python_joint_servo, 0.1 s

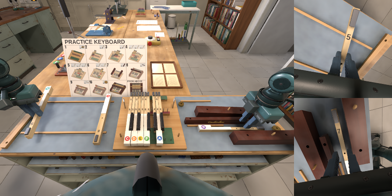R joints 101 77 -113 109 88 -78 -59, 396 -392 70, 0 0 -100, -100 0 0, 21. L joints 63 77 -63 101 84 -91 36, 416 435 101, 0 0 -100, -25 97 0, 11. Torso joints 359. Base. Head 0 45. Camera 111 0 489, 71 0 -70, 0 -100 0
right.servo_j([1.770, 1.349, -1.978, 1.901, 1.545, -1.356, -1.028])
right.gripper.move(0.021)
left.servo_j([1.102, 1.350, -1.103, 1.754, 1.474, -1.595, 0.636])
left.gripper.move(0.011)
torso.move(0.359)
base.move(0.000, 0.000, 0.000)
head.move(0.001, 0.780)

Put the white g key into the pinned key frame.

left.servo_j([1.160, 1.280, -1.073, 1.811, 1.483, -1.694, 0.482])
left.gripper.move(0.000)
head.move(0.002, 0.780)
